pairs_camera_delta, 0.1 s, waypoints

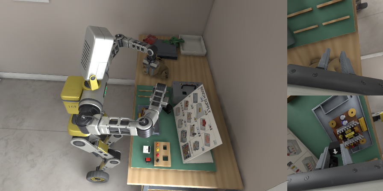R 91 94 1291, -5 65 76, -95 -26 16, 29. L 48 -180 1495, -6 64 76, -87 -41 28, 28. Base. Camera 1988, 5 -64 -76

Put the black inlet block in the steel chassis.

R: position x=-39 y=-48 z=+49 rotation rx=+0.8 ry=-7.6 rz=-9.0 grip=-10 | L: position x=+0 y=+0 z=+0 | base forward=+0 left=+0 turn_left=+0.0
